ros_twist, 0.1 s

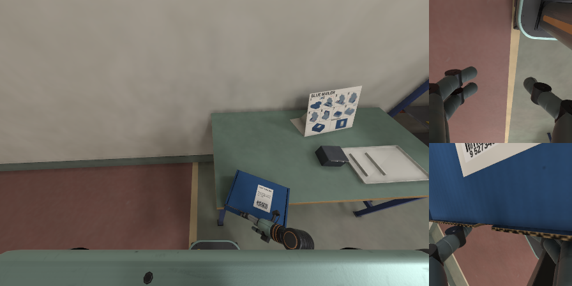R 254 -162 850, 39 45 -80, -41 -70 -59, 72, tips 0 -46 146, 12 43 146, -12 44 147. L -146 288 701, -24 0 -97, 0 -100 0, 60, tips 0 39 145, 12 -38 147, -12 -38 147. Base. Head 0 52. Camera 123 1 1596, 62 0 -78, 0 -100 0

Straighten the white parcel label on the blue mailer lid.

right_twist: {linear: {x: 0.076, y: -0.069, z: -0.001}, angular: {x: -0.01, y: 0.00, z: 0.31}}
right_gripper: {position: 0.072}
right_thumb: {thumb_x: 0.000, thumb_y: 0.000, thumb_z: 0.000}
right_index: {index_x: 0.000, index_y: 0.000, index_z: 0.000}
right_middle: {middle_x: 0.000, middle_y: 0.000, middle_z: 0.000}
left_twist: {linear: {x: 0.000, y: 0.000, z: 0.000}, angular: {x: 0.00, y: 0.00, z: 0.00}}
left_gripper: {position: 0.060}
left_thumb: {thumb_x: 0.000, thumb_y: 0.000, thumb_z: 0.000}
left_index: {index_x: 0.000, index_y: 0.000, index_z: 0.000}
left_middle: {middle_x: 0.000, middle_y: 0.000, middle_z: 0.000}
cmd_vel: {linear: {x: 0.000, y: 0.000}, angular: {z: 0.00}}
head: {pan: 0.00, tilt: 0.00}
